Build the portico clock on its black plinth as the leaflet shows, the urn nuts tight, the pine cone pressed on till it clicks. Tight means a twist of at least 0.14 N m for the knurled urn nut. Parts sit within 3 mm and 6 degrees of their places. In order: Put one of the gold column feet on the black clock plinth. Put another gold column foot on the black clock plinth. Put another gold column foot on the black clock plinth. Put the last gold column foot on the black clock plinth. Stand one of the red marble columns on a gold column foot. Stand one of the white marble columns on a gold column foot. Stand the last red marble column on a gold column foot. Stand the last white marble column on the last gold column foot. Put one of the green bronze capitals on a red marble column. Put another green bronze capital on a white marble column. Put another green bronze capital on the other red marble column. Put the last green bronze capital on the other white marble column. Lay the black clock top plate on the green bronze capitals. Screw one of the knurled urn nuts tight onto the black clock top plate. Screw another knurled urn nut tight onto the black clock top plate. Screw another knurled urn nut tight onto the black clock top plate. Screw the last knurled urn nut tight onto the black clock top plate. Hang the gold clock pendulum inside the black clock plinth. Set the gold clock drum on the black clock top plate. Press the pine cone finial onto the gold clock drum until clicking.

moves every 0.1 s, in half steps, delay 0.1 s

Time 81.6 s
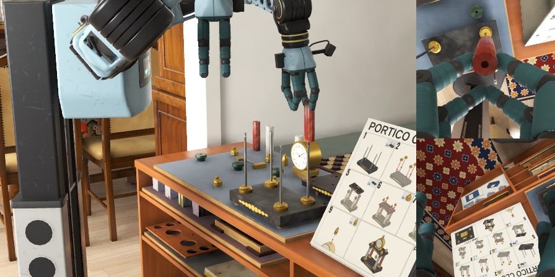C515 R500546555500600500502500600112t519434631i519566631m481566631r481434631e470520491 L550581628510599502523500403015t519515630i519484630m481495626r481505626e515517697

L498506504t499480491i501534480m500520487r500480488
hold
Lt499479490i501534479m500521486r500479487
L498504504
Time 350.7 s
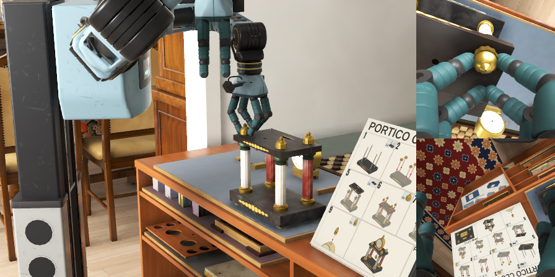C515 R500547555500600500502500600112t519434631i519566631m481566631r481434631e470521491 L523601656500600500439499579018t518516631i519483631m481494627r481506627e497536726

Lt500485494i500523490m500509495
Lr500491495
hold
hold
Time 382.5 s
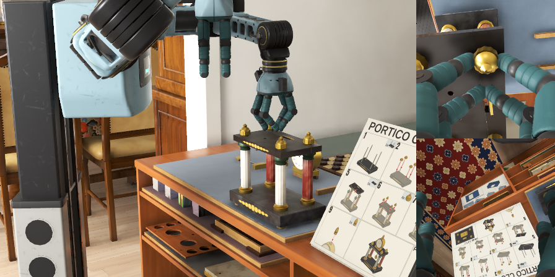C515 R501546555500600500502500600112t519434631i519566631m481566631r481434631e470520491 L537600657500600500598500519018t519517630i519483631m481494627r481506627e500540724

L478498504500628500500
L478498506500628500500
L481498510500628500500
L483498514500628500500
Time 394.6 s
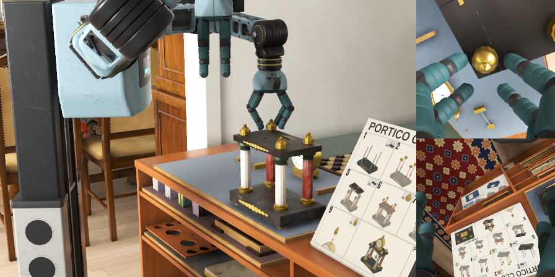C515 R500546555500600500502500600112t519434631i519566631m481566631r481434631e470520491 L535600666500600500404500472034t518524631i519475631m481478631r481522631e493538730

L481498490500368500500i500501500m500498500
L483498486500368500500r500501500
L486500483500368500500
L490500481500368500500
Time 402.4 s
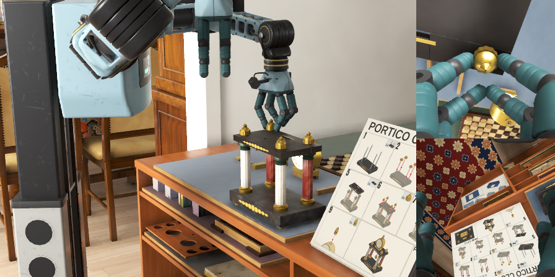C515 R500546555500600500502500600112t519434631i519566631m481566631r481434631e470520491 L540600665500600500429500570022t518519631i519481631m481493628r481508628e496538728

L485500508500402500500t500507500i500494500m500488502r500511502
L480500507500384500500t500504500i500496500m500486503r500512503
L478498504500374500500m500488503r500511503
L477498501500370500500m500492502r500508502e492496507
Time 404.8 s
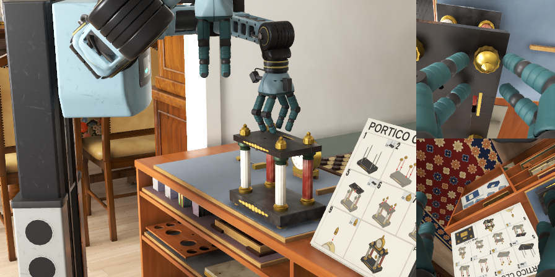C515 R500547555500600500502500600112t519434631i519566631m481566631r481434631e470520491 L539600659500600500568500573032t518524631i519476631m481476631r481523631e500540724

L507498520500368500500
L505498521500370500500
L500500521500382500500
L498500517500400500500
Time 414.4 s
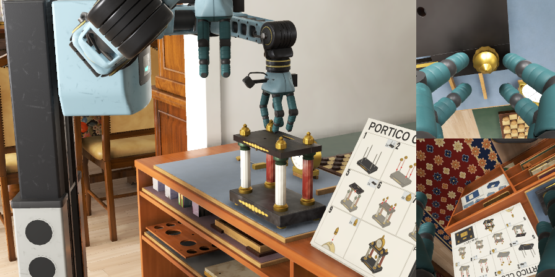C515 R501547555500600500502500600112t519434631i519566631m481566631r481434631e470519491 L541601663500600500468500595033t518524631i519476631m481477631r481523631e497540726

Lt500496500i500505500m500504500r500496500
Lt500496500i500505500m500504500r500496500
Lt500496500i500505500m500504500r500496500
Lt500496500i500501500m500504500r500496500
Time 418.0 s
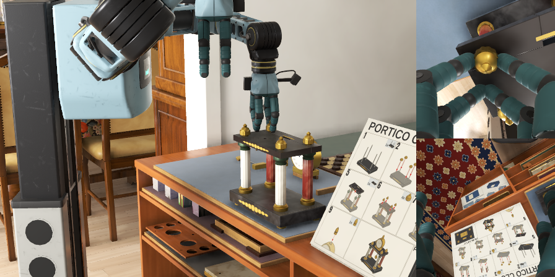C515 R501546555500600500502500600112t519434631i519566631m481566631r481434631e470520491 L532601662500600500492500400018t519517630i519483630m481495629r481505629e494539729

L506498519500628500500e493492505
L509498516500628500500
L511498513500626500500
L512498511500614500500
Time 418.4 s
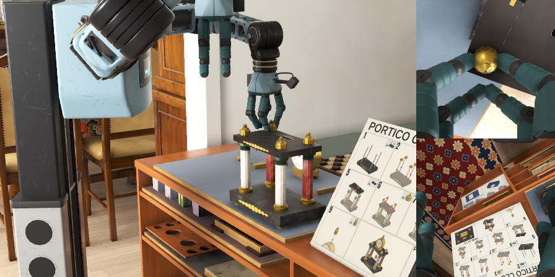C515 R501546555500600500502500600112t519434631i519566631m481566631r481434631e470520491 L533601666499600500424500435018t519517630i519483630m481495629r481505629e493538730

L512498507500600500500
L512498504500586500500
L508498502500574500500
L506498501500560500500
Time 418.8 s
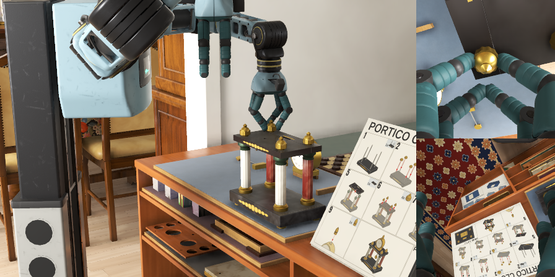C515 R500546555500600500502500600112t519434631i519566631m481566631r481434631e470520491 L536601667499600500401499490018t519517630i519483630m481495629r481505629e493538729

L504498502500544500500
L502498501498526499500
hold
hold
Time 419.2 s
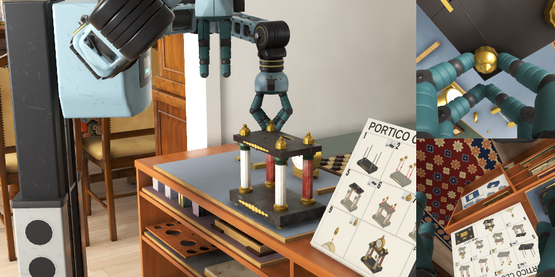C515 R501547555500600500502500600112t519434631i519566631m481566631r481434631e470520491 L537601667500600500401500515018t519517630i519483630m481495629r481505629e493539729

hold
hold
L500498500500512500500
L500498500500526500500
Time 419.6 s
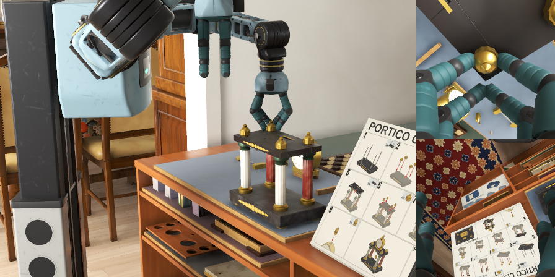C515 R501546555500600500502500600112t519434631i519566631m481566631r481434631e470520491 L537601667500600500401500517018t519517630i519483631m481495629r481505629e493539729

L503498499500540500500
L505498498500548500500e506494497
L505498498500552500500
L506498497500554500500i501530484
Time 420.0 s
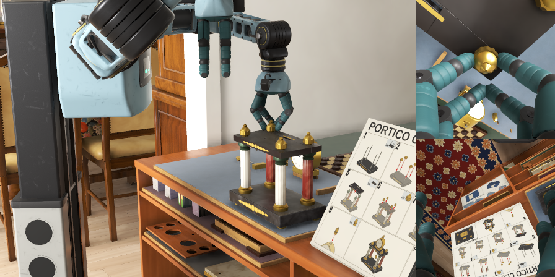C515 R501546555500600500502500600112t519434631i519566631m481566631r481434631e470520491 L538601666500600500409500542019t520517630i519483631m481495629r481505629e494538729

L505498498500550500500
L504498500501544498500
L505498503501534498500
L505498503500526500500
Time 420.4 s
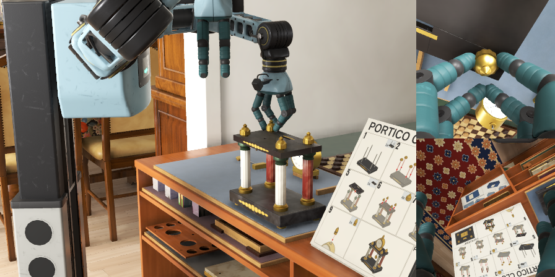C515 R500547554500600500502500600112t519434631i519566631m481566631r481434631e470520491 L539601665500600500424500565018t520517630i519483630m481495629r481505629e495538728

hold
hold
Lt499482493i501529484
Li501529484
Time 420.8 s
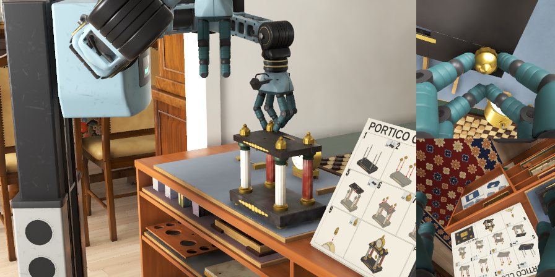C515 R500546555500600500502500600112t519434631i519566631m481566631r481434631e470520491 L539601665500600500428500569018t519517630i519483630m481495629r481505629e496538728

Li501529484
Lt499486495i501523489m500518490r500482490
Lt500495498i500508497m500506497r500494497
Lt500501500i500499500m500499500r500501500
Lt500503500i500497500m500497500r500503500
Lt500505500i500495500m500495500r500505500
Lt500508500i500492500m500486501r500514501
Li500494500m500486501r500514501
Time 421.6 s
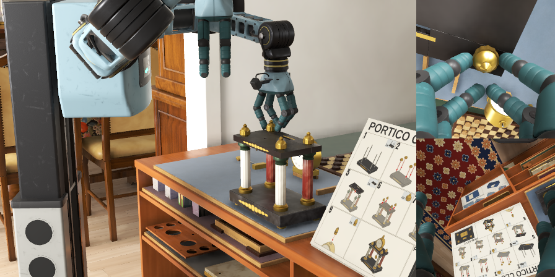C515 R501546555500600500502500600112t519434631i519566631m481566631r481434631e470520491 L540601666500600500428500569028t519523630i519478631m481489630r481511629e496538728

Lt500501500i500498500m500488501r500512501
Lt500499501m500493501r500507501
L497500501500496500500
L495500502500488500500
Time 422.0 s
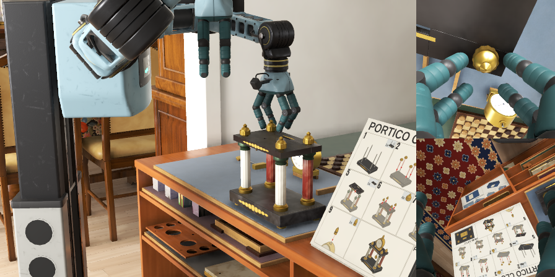C515 R500546555500600500502500600112t519434631i519566631m481566631r481434631e470520491 L540601666500600500428500569033t519525631i519476631m481477631r481523631e496538728

L491498504500462500500
L487498507500432500500m500499500r500501500
L483498507500400500500e493496505
L479500505500380500500
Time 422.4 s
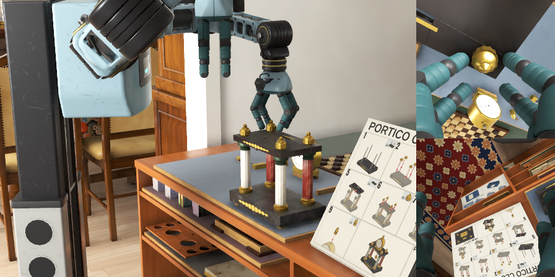C515 R500546555500600500502500600112t519434631i519566631m481566631r481434631e470520491 L538601666500600500408500539033t519524631i519476631m481476631r481524631e494538729

L478500502500368500500
L478500499500366500500
L478498495500364500500
L478498490500366500500
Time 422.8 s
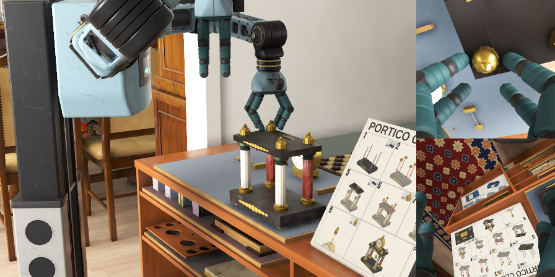C515 R500546555500600500502500600112t519434631i519566631m481566631r481434631e470520491 L534601666500600500409500460033t519524631i519476631m481476631r481524631e492539730

L483498489500378500500e504498497
L486500488500398500500e507494495
L491500491500434500500e504498497
L496500495500468500500e503500499
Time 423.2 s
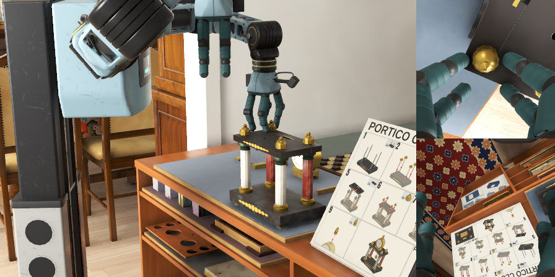C515 R500547555500600500502500600112t519434631i519566631m481566631r481434631e470520491 L532601664500600500451500413033t519524631i519476631m481476631r481524631e493538730

hold
hold
hold
Lt500494500i500504500m500505500r500495500
hold
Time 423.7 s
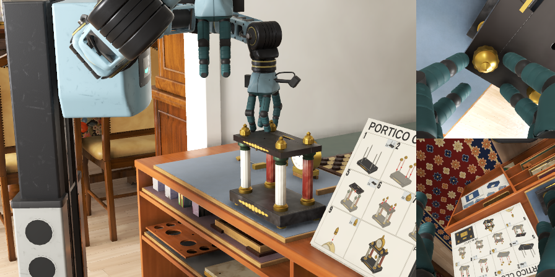C515 R500546555500600500502500600112t519434631i519566631m481566631r481434631e470520491 L532601664500600500455500411031t519523631i519476631m481477631r481523631e493538729

Lt500494500i500504500m500505500
Lt500494500i500504500m500505500r500495500
Lt500499499i500504500m500505500r500495500
Li500499500m500505500r500495500
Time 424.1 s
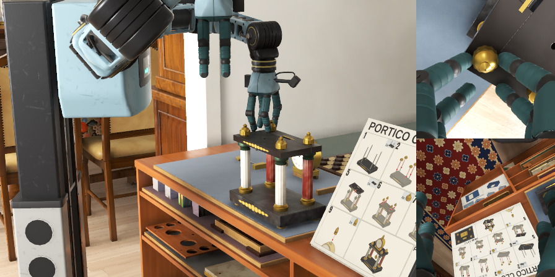C515 R500546555500600500502500600112t519434631i519566631m481566631r481434631e470520491 L532601664500600500455500411023t519518632i519480631m481483631r481517631e493538729

Li500499500m500505500r500495500
Lm500505500r500495500
Lt499500500m500505500r500495500
Lm500505500r500495500
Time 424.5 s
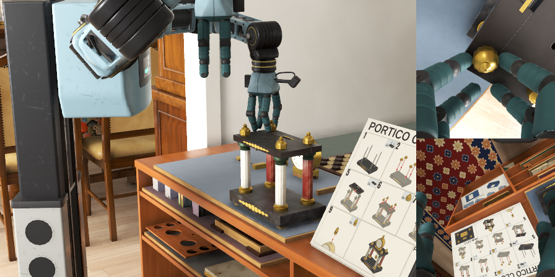C515 R501546555500600500502500600112t519434631i519566631m481566631r481434631e470520491 L532601664500600500455500411025t519520631i519479631m481488631r481512631e493538729

Lm500505500r500495500
Lm500505500r500495500
Lm500505500r500495500
Lt500496499i500507498m500506497r500494497
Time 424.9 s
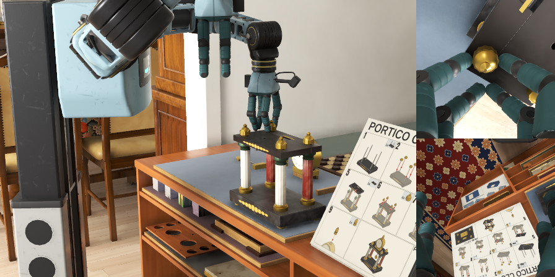C515 R500546555500600500502500600112t519434631i519566631m481566631r481434631e470520491 L532601664500600500455500411025t518520631i519479631m481493632r481507631e493538729

Lt500488496i500519493m500516491r500484491
Lt500481492i500528487m500525483r500475483
Lt500481491i500528486m500526482r500474482
L499498502500508500500t501481492i500528486m500526483r500474483
L499498502500518500500
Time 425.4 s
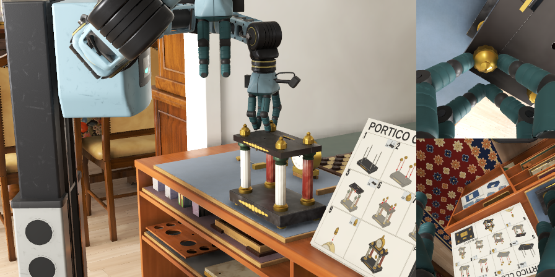C515 R500546555500600500502500600112t519434631i519566631m481566631r481434631e470520491 L532601664499600500454500411019t518517630i519482630m481495630r481505630e493538729

L501498503500526500500
L502498505500530500500
L502498505500542500500
L503498506498552499500
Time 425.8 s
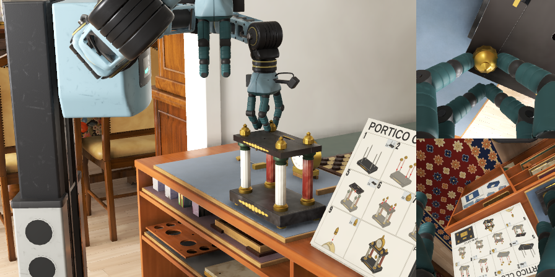C515 R501546555500600500502500600112t519434631i519566631m481566631r481434631e470520491 L532601665499600500438500422018t519517630i519483630m481495630r481505630e493538730

L503498506498552499500
L503498506500542500500t499488495i500520491m500519489r500481489
L501498503501526498500t499486495i500522490m500521488r500479488
Lt499484493i501525488m500524485r500477485
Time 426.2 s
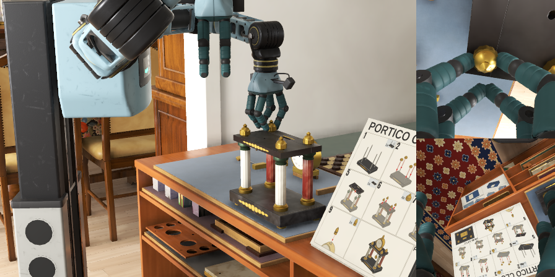C515 R500546555500600500502500600112t519434631i519566631m481566631r481434631e470520491 L533601666499600500420500440018t520516630i519483630m481495630r481505630e492539730

Lt499482492i501528486m500526483r500474483
Li501528486
Li501528486
L499498502500502500500i501528486
L499498502500512500500
L501498503500526500500i501528486
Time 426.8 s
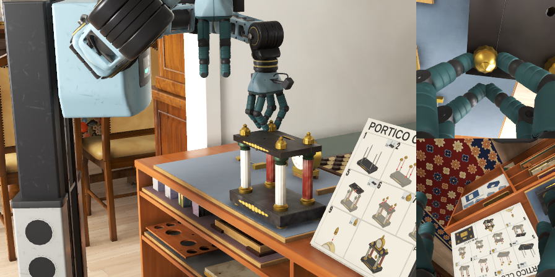C515 R500546555500600500502500600112t519434631i519566631m481566631r481434631e470520491 L533601666500600500418500442017t520516630i519483630m481495630r481505630e492539730

L503498504500540500500i502528486
L505498503500548500500i502528486
L507498504500552500500i502528486
L507498504500554500500i502528486
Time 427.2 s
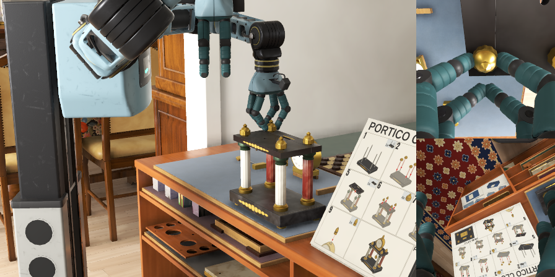C515 R501546555500600500502500600112t519434631i519566631m481566631r481434631e470520491 L534601666500600500407500462018t520516630i519483630m481495630r481505630e493539730

L505498503500550500500i502528486
L506498501500544500500i502528486
L504498500500536500500i502528486e505490498
L502498501498526499500i503528486
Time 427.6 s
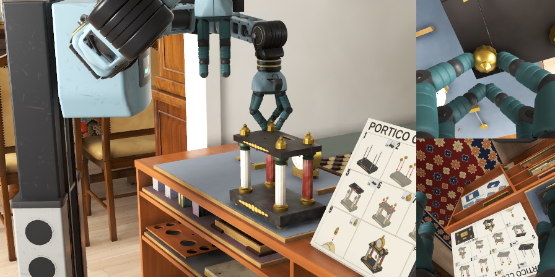C515 R500546555500600500502500600112t519434631i519566631m481566631r481434631e470520491 L536601667500600501401500490018t520517630i519482630m481495630r481505630e493538729

L500498500498516499500i503528486
Li503528486
L496500507500502500500i503527486
Li503527486
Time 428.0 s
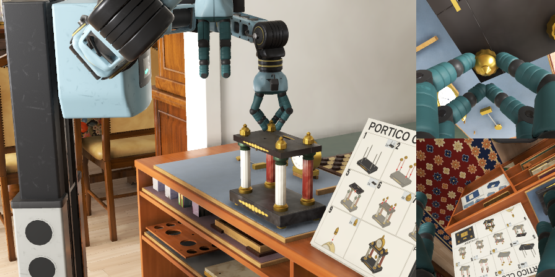C515 R501547554500600500502500600112t519434631i519566631m481566631r481434631e470520491 L536601666500600500400500499017t520516630i519483630m481495630r481505630e493538729

Li503527486
Lt499487495i503521490m500520488r500480488
L498498508t500495499i501508498m500507497r500493497
Lt500501500i500499500m500499500r500501500
Lt500503500i500497500m500497500r500503500
L497500505t500505500i500495500m500495500r500505500
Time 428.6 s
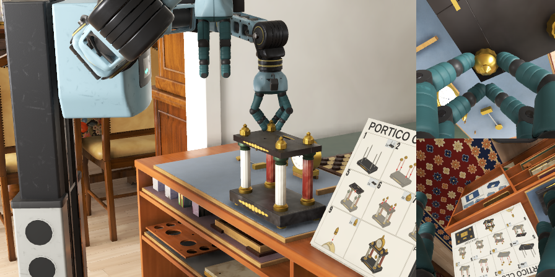C515 R500547554500600500502500600112t519434631i519566631m481566631r481434631e470520491 L536601666500600500400500500021t520518630i519481631m481493631r481507631e493538729

Lt499518500i500483500m500476500r500524500
Lt499521501i500480500m500475501r500525501
Lt499512500i500488500m500479500
Lt499501500i500497500m500489500r500511500
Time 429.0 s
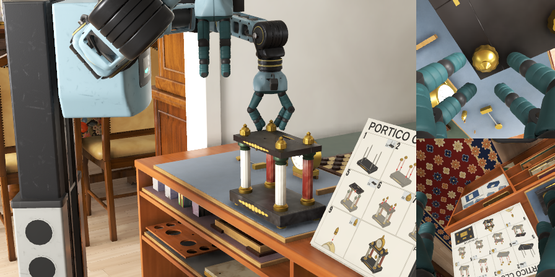C515 R501546555500600500502500600112t519434631i519566631m481566631r481434631e470520491 L536601667500600500400500499054t519536631i519466631m481474631r481526631e493538729

hold
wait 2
L497498501
hold
hold
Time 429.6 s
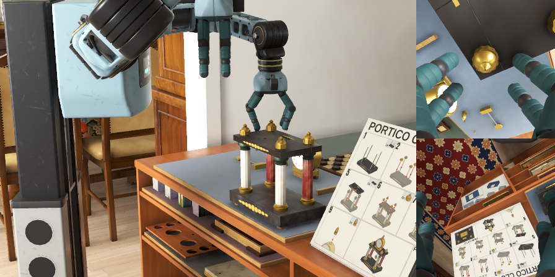C515 R500546555500600500502500600112t519434631i519566631m481566631r481434631e470520491 L536601667500600500400500499052t518534631i519466631m481467631r481533631e493538729

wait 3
L498498499
hold
L497494501
L497476501
L499458502
L498458508
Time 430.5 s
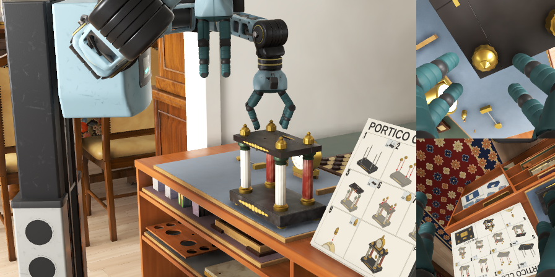C515 R501546555500600500502500600112t519434631i519566631m481566631r481434631e470520491 L536598667500600500400500499052t518534631i519466631m481467631r481533631e493537730

L497476519502498501500
L497510539504494500500
L498538563504488500500
L496558584506484501500
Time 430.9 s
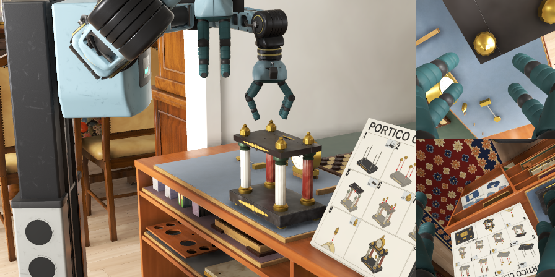C515 R500546555500600500502500600112t519434631i519566631m481566631r481434631e470520491 L536596671500600501400500497052t518534631i519466631m481467631r481533631e489537732

L495566597509480500500
L493568605511478501500
L494566608511476501500
L494564613512474502500
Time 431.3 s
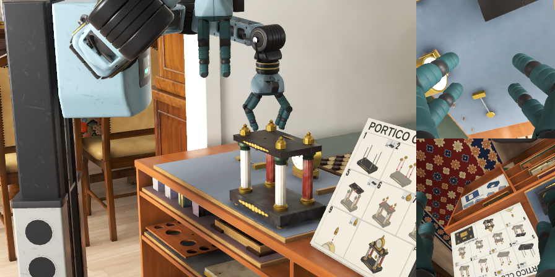C515 R500546555500600500502500600112t519434631i519566631m481566631r481434631e470520491 L536608689498600506401499485052t518534631i519466631m481467631r481533631e480540737

L494560613512472502500
L495556615512472502500
L495554615512474502500
L494554613512476502500
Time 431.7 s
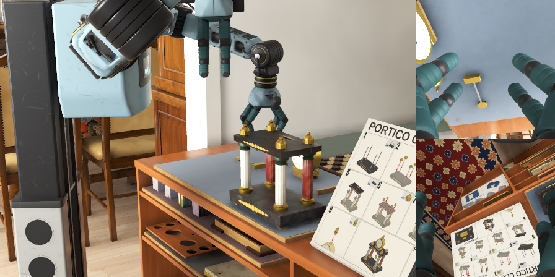C515 R500546555500600500502500600112t519434631i519566631m481566631r481434631e470520491 L535618709495599512405499468052t518534631i519466631m481467631r481533631e474541739

L494552608511478501500
L493552596508482502500
L493552580508486502500
L495552556506488501500
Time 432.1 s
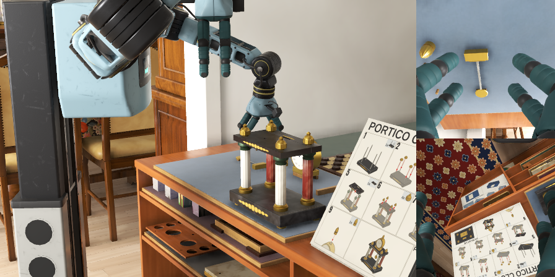C515 R500546555500600500502500600112t519434631i519566631m481566631r481434631e470520491 L534628728491598516410499456052t518534631i519466631m481467631r481533631e472543739

L495546534504492500500
L497532514
hold
hold
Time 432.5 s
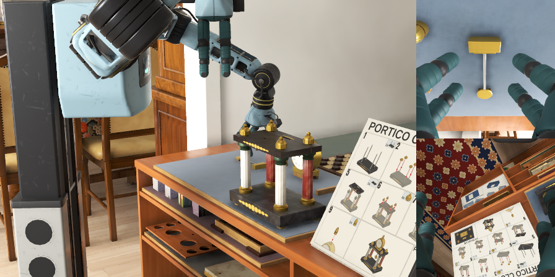C515 R501546555500600500502500600112t519434631i519566631m481566631r481434631e470520491 L533636734489598518412499452052t518534631i519466631m481467631r481533631e474544738

L498498499
hold
hold
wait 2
L499498497
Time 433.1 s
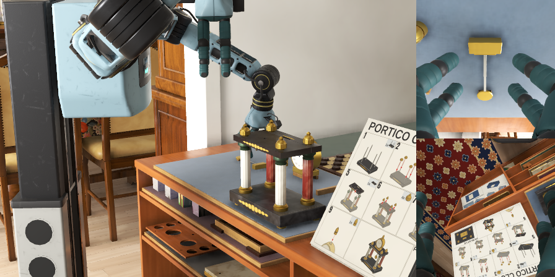C515 R501546555500600500502500600112t519434631i519566631m481566631r481434631e470520491 L533636734490598518412500452052t518534631i519466631m481467631r481533631e474544738

hold
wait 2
L499514502e511498497
L498530504
L495536504
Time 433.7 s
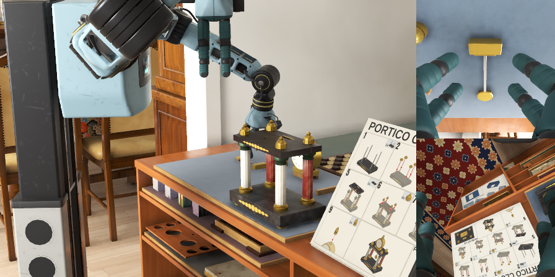C515 R500546555500600500502500600112t519434631i519566631m481566631r481434631e470520491 L533637734490598518412500452052t518534631i519466631m481467631r481533631e475544738

L495534504
L496528503
L496522503
L496512500
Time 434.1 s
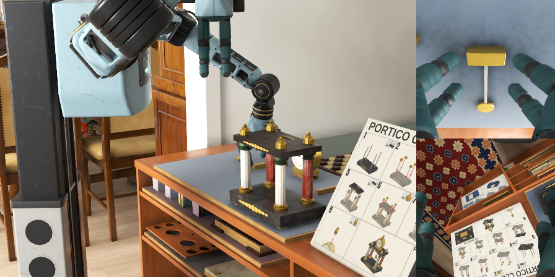C515 R501546555500600500502500600112t519434631i519566631m481566631r481434631e470520491 L533644735490598518412499452052t518534631i519466631m481467631r481533631e477546737

hold
L498500499
hold
hold
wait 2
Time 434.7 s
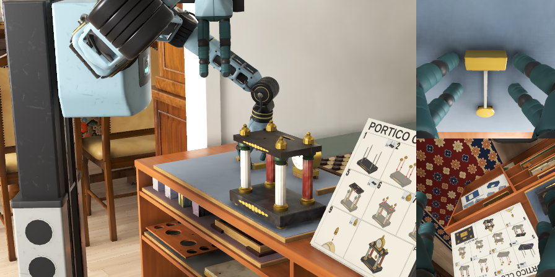C515 R501546555500600500502500600112t519434631i519566631m481566631r481434631e470520491 L533645735490598518412500452052t518534631i519466631m481467631r481533631e477546737

Lt500496500i500504500m500504500r500496500
Lt500488500i500512500m500512500r500488500
Lt500488500i500512500m500512500r500488500
Lt500488500i500512500m500513500r500487500
Lt500499499i500502499m500502499r500498499
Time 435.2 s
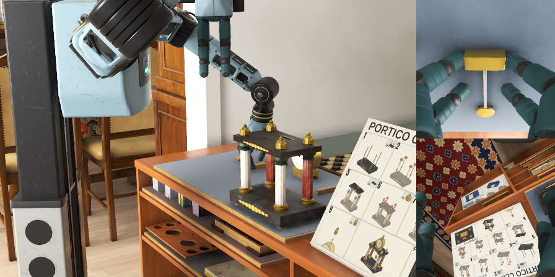C515 R500546555500600500502500600112t519434631i519566631m481566631r481434631e470520491 L533645735490598518412500452036t518525632i519472632m481478631r481522631e477546737

Lt500500499i500504499m500500499r500500499
hold
hold
Lt500498500
L498494499
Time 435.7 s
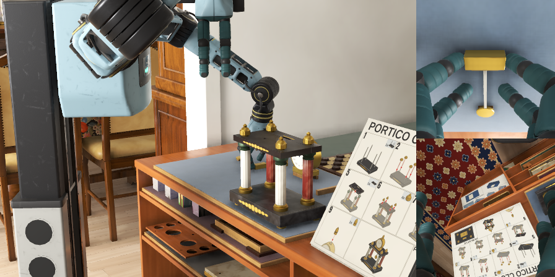C515 R501546555500600500502500600112t519434631i519566631m481566631r481434631e470520491 L533645735490598518412500452038t518526631i519472631m481478631r481522630e477546737

L497488501
L497478501504500502500
L497468501509500505500
L496458503516498509500
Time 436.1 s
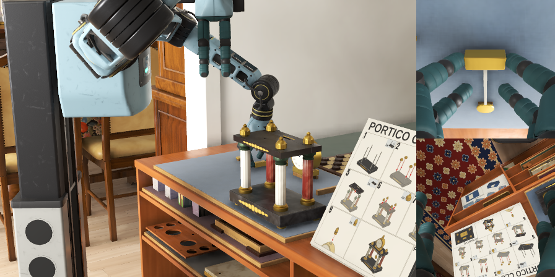C515 R500546555500600500502500600112t519434631i519566631m481566631r481434631e470520491 L533642735489597520412500453037t518526631i519473631m481478630r481522630e477545737

L494452506521498511500
L493448510523500512500
L491446513526500514500
L490448515526500514500
